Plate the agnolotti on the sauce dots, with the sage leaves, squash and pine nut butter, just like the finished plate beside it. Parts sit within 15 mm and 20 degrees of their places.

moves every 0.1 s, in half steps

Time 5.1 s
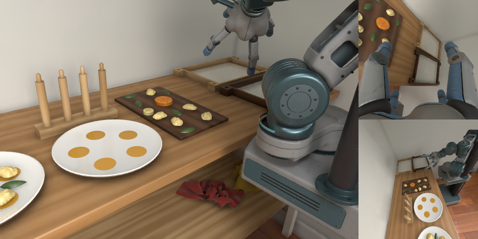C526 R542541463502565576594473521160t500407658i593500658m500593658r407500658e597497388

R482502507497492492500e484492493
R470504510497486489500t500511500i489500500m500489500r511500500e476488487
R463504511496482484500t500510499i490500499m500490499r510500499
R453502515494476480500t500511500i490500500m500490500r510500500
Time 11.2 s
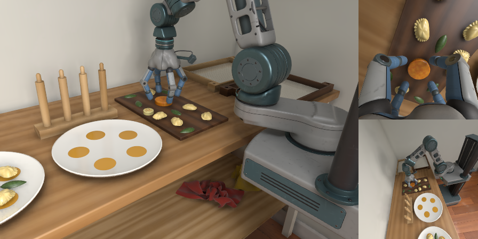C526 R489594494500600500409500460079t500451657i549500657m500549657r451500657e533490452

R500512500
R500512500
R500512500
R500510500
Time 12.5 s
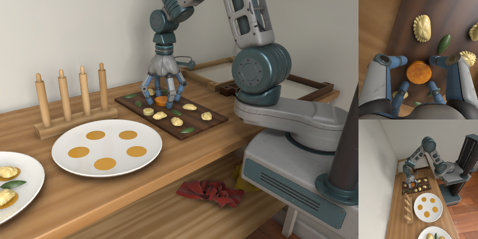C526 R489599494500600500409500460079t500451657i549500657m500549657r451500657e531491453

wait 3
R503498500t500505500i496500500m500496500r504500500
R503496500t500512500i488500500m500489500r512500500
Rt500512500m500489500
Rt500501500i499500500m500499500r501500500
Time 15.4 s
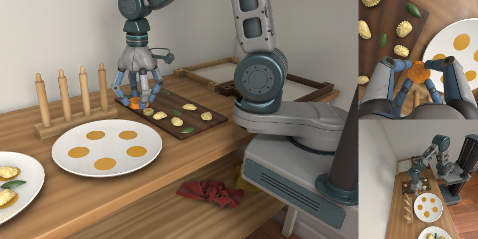C526 R471584453500600501408500461051t500466657i535500657m500536657r465500657e532487430

R457508402
R458514404500502500500
R457518405
R461524409
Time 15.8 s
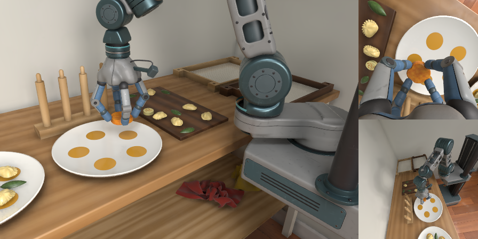C526 R462587432500600501407501462051t500466657i535500657m500536657r465500657e526489422

R465532422
R473538439499502501500
R482540462
R492536480
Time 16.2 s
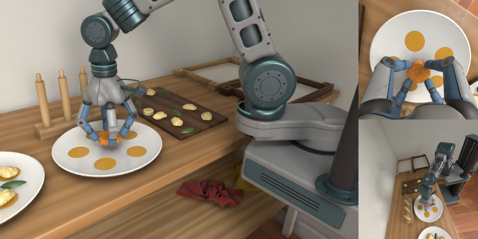C526 R457594422500600500407500463051t500466657i535500657m500536657r465500657e519492416

R497530494
R501522499
R501512501
Rt500501500i498500500m500497500r502500500
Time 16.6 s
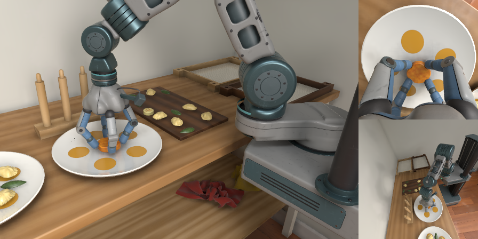C526 R457599421500600500407500463051t500466657i535500657m500536657r465500657e516493416

Rt500496500i503500500m500502500r497500500
R500498500t500491501i508500501m500507501r492500501
Rt500490500i509500500m500508500r491500500
Rt500492500i508500500m500507500r492500500
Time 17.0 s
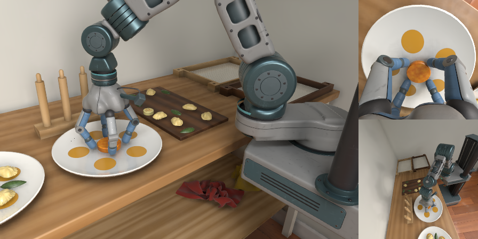C526 R457599421500600500407500463067t500456658i543500657m500543657r457500657e517493416

Rt500496500i504500500r496500500
Rt500499500m500502500
R500498500e500500492
R501488501
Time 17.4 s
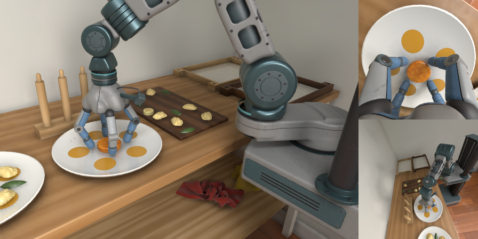C526 R457598421500600500407500463072t500454658i546500657m500546657r455500657e517493416

R501476501t500506500i494500500m500494500r506500500
R501464513501504501500t500512500i488500500m500488500r512500500
R504456527501508504500t500512500i488500500m500488500
R507454550504516507500t500512500i488500500m500488500r512500500
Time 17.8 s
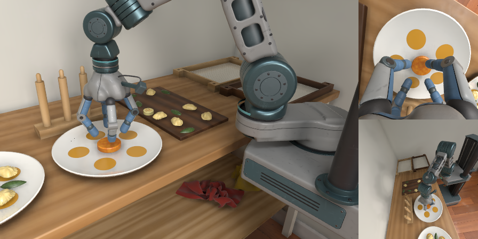C526 R457590424498600501406498467050t500466658i535500657m500535657r465500657e521491416

R511458574506524511500t500512500i488500500m500488500r512500500
R511466591508530514500t500503499i497500499m500497499r503500499
R514474599511534514500t500504498i495500498m500495498r505500498
R515482600511534514500t500501500i499500500m500499500r501500500
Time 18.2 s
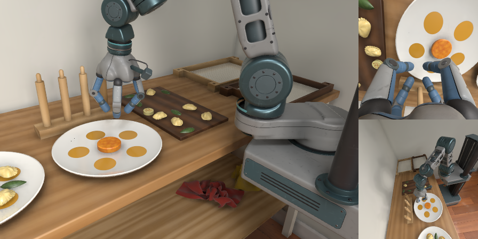C526 R460584444489599509401490488035t500473656i528500656m500528656r473500656e528488420

R515488600513534513500t500504499i495500499m500495499r505500499
R515492600514534514500t500503500
R515496600515534513500
R515498600516534510500t500499501i501500501m500501501r499500501
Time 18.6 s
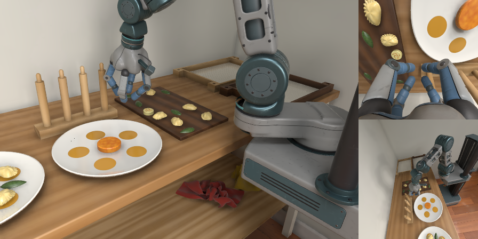C526 R463582465483596522403480511028t500476656i524500656m500524656r476500656e532487424

R515504600516534510500t500501500i498500500m500498500r502500500
R517510596516532510500t500499501i501500501m500501501r499500501
R517514591516532507500t500502499i497500499m500497499r502500499
R512518575514526506500t500500501i500500501m500500501r500500501
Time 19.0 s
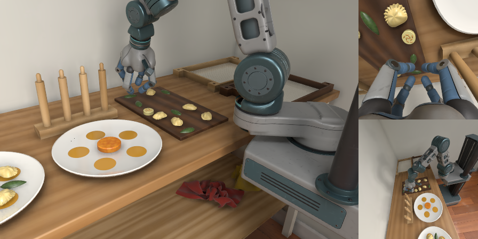C526 R466584485484592536409473531028t500477657i524500656m500523656r477500656e529488430

R508524557511520506500t500502499i497500499m500497499r503500499
R507524535508512503500
R504520518504506501500t500499500i501500501m500501501r499500501
R500512506
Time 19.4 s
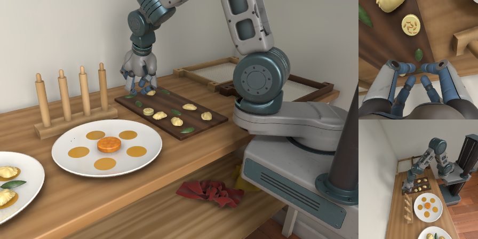C526 R467589492486590541412469537026t500477657i523500657m500523657r478500656e526490433

R501504501
hold
hold
hold
R501516499
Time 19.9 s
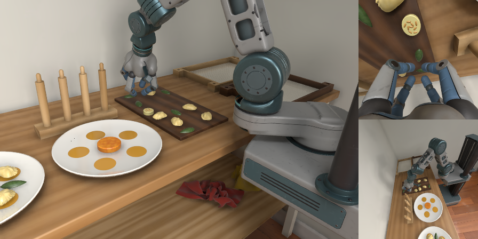C526 R467589492485590541412469536029t500476657i524500657m500524657r476500657e526490433

R501532499
R501534499
R500526500
R500516500
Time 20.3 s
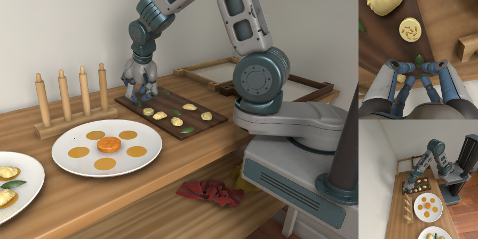C526 R467595492485590541412469536029t500476657i524500658m500524658r476500657e523491435

R500510500i499500500m500499500
R501506499t500502499i495500498m500495498r505500498
Rt500503500i497500500m500497500r503500500
Rt500502500i496500499m500496499r504500499
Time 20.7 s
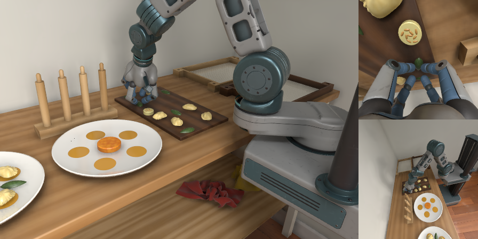C526 R467597492485590541412469536024t500477657i521500657m500521657r479500657e522492435

R500500497t500502501i498500501m500498501r502500501
Rt500501500i497500499m500497499r502500499
R500500497t500504498i493500497m500493497r506500497
R501500499t500505498i493500497m500493497r507500497
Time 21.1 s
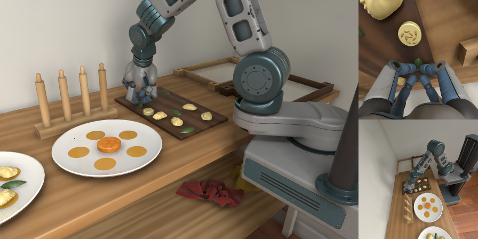C526 R467597491485590541412469536019t500479657i519500657m500518656r482500656e522492435

hold
hold
R500502500
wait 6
R500500500
R500498500
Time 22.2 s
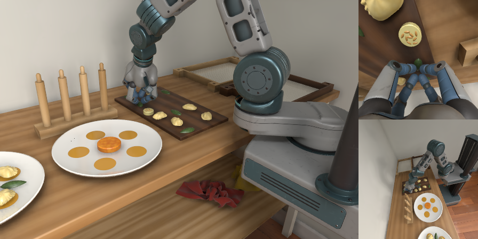C526 R468597491485590541412469536013t500480657i518500656m500513654r487500654e522492435

R500496500
R500492500
R500488500
R499486501
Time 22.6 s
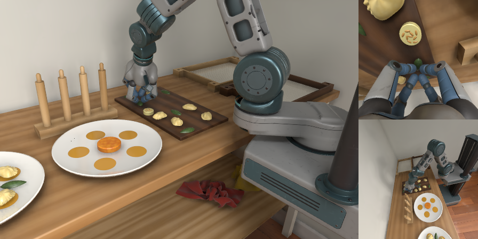C526 R468596491485590541412469536013t500480657i518500656m500513654r487500654e523491434

R499484501
R501482499
R499484490500502500500
R494486477500504500500
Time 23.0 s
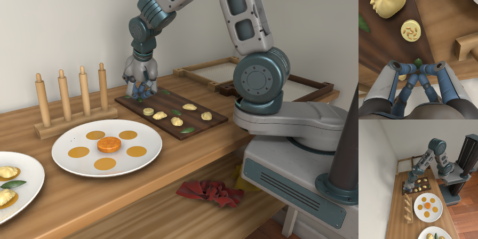C526 R468592491485590541412469537013t500480657i518500656m500513654r487500654e525490433

R490490465500504500500
R489492455500506500500
R486496446499508499500
R483496438499508499500
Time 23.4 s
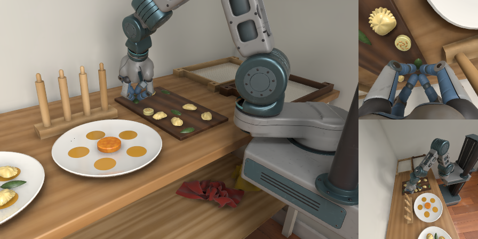C526 R465590482487590541414469541013t500480657i518500656m500513654r487500654e524490427

R482498428500510500500e487506450
R481498421500510500500
R479502414501510499500
R479502416500512500500
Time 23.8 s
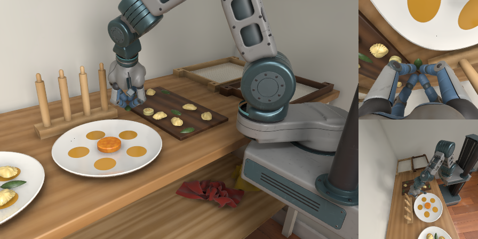C526 R461590465490590542417470547013t500480657i518500656m500513654r487500654e521491417

R479506419500512500500
R481506424499510499500
R482510431499508499500
R485512442500508500500
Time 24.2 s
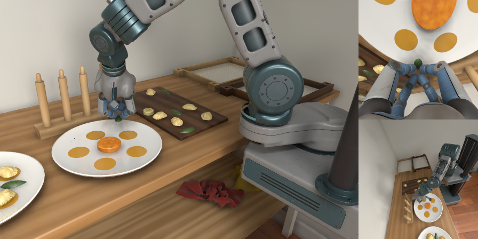C526 R457591449494591542421470553013t500480657i518500656m500513654r487500654e518493409

R487516453500506500500
R492520466500504500500
R494522483
R500522494
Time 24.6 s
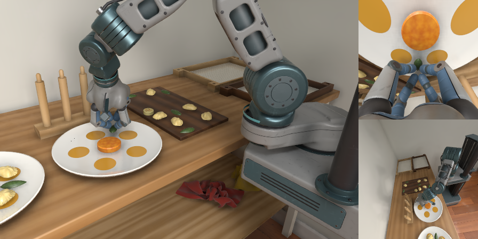C526 R455595442496590543423470556013t500480657i518500656m500513654r487500654e514496405

R500516500
R501510501
R499502504t500501499i497500499m500503501r497500501
R499496507t500498500i503500500m500508502r492500502
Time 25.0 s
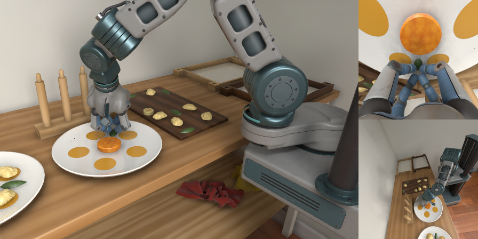C526 R455598442495590542422470556014t500480657i518500656m500513654r487500654e513496405

R500494506t500496501i506500501m500511503r489500503
Rt500495501i507500501m500510502
Rr494500502
Rm500503501r497500501
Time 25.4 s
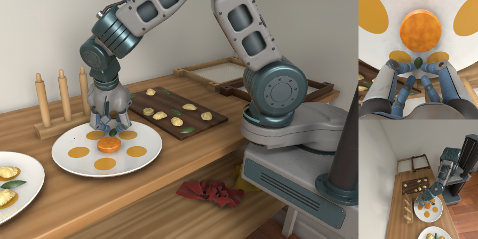C526 R455597443495590542422470556029t500476657i524500657m500524657r477500657e513496405

hold
R500494500
R500482500
R504470504t500501500m500499500r501500500
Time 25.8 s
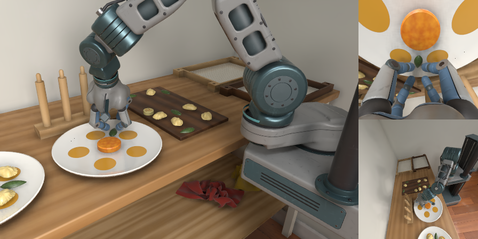C526 R455595443495590542422470556031t500475657i524500657m500525658r475500657e514496405

R508460509500496500500
R524456518500490500500
R541454533500482500500
R558460547499476499500
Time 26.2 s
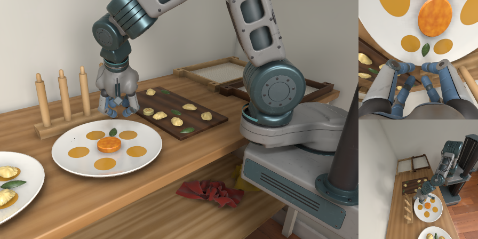C526 R461586447491590542418470548029t500476657i525500657m500524658r476500657e523490407

R570468557499470499500
R579478563499466499500
R582486563499466499500
R580494564499466499500e588490515
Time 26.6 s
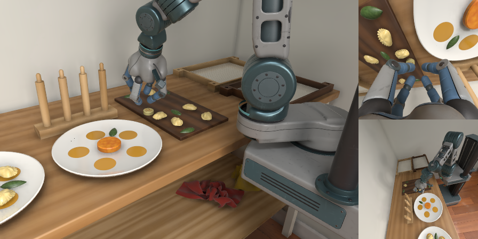C526 R477582460482591538408471527029t500476657i525500657m500524658r476500657e542485413

R580500564499466499500
R578508561500466500500
R570516557500468500500e541504499
R559522548499474499500e504500487
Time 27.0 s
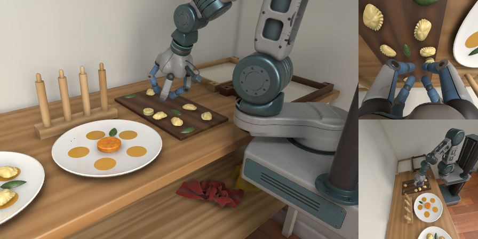C526 R493584473474591532405471504029t500476657i525500657m500524658r476500657e556485414

R545524534499480499500e479498487
R532526521499486499500e473496496
R518524513e477498506
R506516506500498500500e486498506
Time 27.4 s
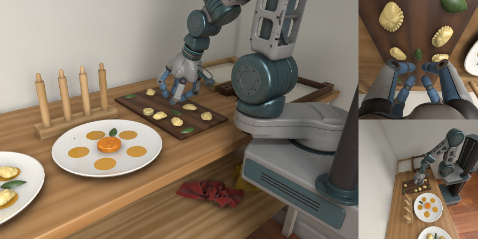C526 R498589476471591529404471497029t500476657i525500657m500524658r476500657e552484413

R501508501
hold
hold
R500516500
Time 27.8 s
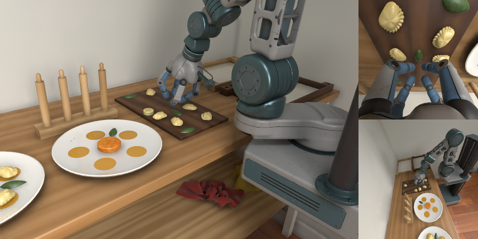C526 R498590477471591529404471496029t500476657i525500657m500524658r476500657e551484414

R501530499
R503532500
R503526500
R500518500
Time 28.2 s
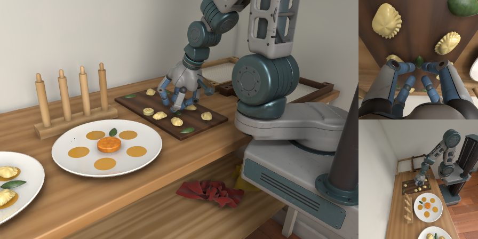C526 R499596477471591529404471496029t500476657i525500657m500524658r476500657e548484418

R500510500i499500500m500499500r501500500e487502501
R501504499t500504499i495500498m500494498r506500498e490502496
Rt500503500i496500500m500497500r503500500e494502494
R501502499t500502499i497500499m500496499r503500499
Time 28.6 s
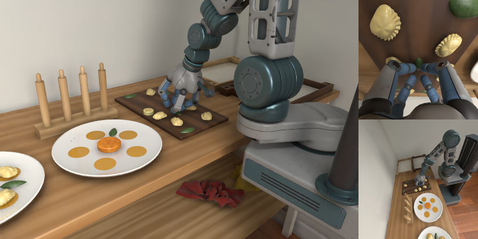C526 R499597476471591529404471496023t500479657i521500657m500521657r480500657e546485417

Rt500502501i498500501m500499501r501500501
R501500499t500502499i498500499m500497499r503500499
R501500499t500501501i499500501m500500501r500500501
Rt500502499i497500499m500496499r503500499
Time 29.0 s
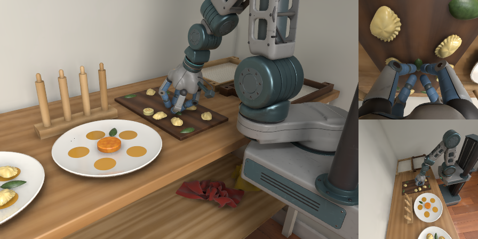C526 R499597476471591529404471496020t500480657i520500657m500519657r481500657e546485417

Rt500504498i493500497m500493497r506500497
hold
Rm500496498
hold
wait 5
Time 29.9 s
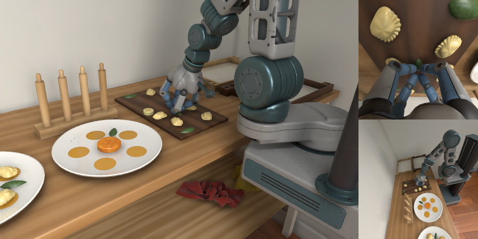C526 R499597476471591529404471496013t500481656i519500657m500513654r487500654e546485417

R500498500e496504490
hold
R501494499
R501492501
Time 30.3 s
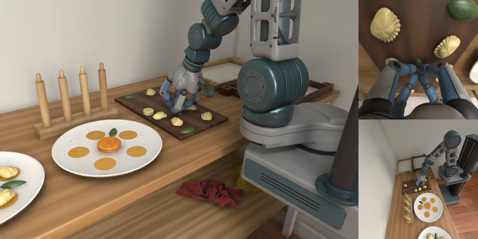C526 R499597476471591529404471496013t500481656i519500657m500513654r487500654e545485416

R500490503
R499486499
R500484500
R499482499
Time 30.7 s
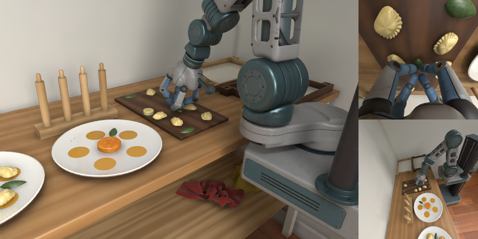C526 R499594476471591529404471496013t500481656i519500657m500513654r487500654e547485414

R490484493500498500500e503504480
R480488483500494500500e499506479
R469492472500490500500
R459492467501488501500
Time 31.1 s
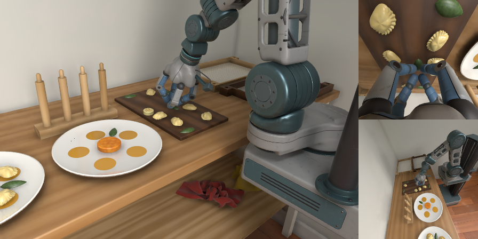C526 R495591473470591528405471493013t500481656i519500657m500513654r487500654e547485410

R446496460501486501500
R439496450501484501500
R432496446501482501500
R428498442501480501500
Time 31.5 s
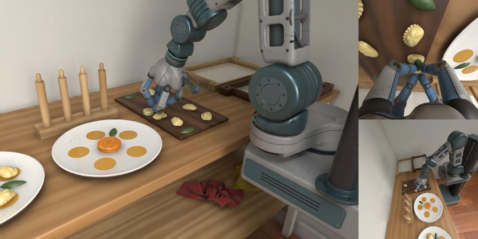C526 R483590463466591525406470482013t500481656i519500657m500513654r487500654e545486408

R424498440501480501500
R424500437500480500500
R425500439500478503500
R425502439500478503500
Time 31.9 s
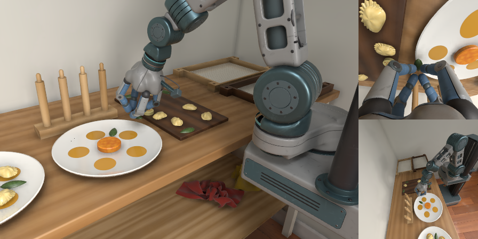C526 R467590450463590520410470468013t500481656i519500657m500513654r487500654e539487406

R425502439500478503500
R422504439501480501500
R425506442500480503500
R430506443500480503500
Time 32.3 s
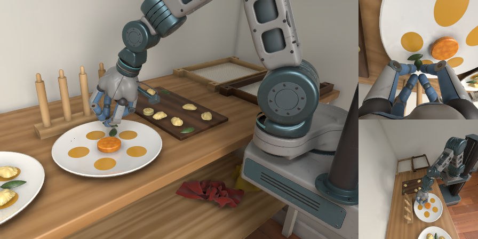C526 R452591438460590516415470456013t500481656i519500657m500513654r487500654e531490405

R438508449500482503500
R445510456500484503500
R456514464499488501500
R468516476500492500500
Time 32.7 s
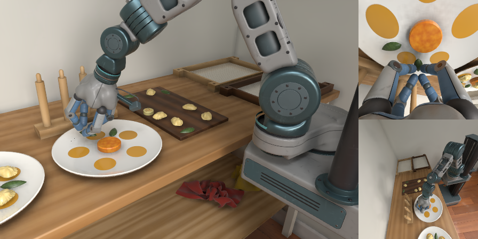C526 R439593427457590510422469445013t500481656i519500657m500513654r487500654e524493405

R483520486
R494522494500498503500
R500516500
R501508501t500503499
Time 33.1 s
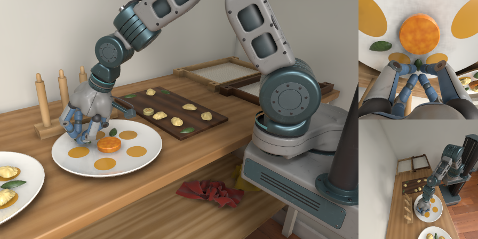C526 R436597425456589509424468444013t500481656i519500657m500513654r487500654e520495405

R499500501t500501499i497500498m500503500r497500501
R493494501t500497500i502500500m500508502r492500503
Rt500495501i505500501m500511503r489500503
Rt500495501i506500501m500509503
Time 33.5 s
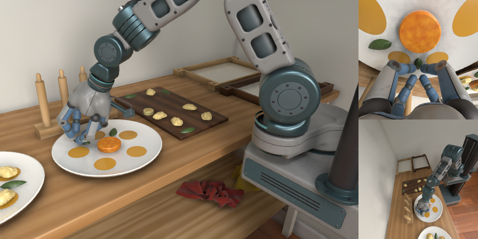C526 R435597426456589509424468444021t500478657i521500656m500519656r481500656e520496405

hold
hold
hold
R500488500m500501500
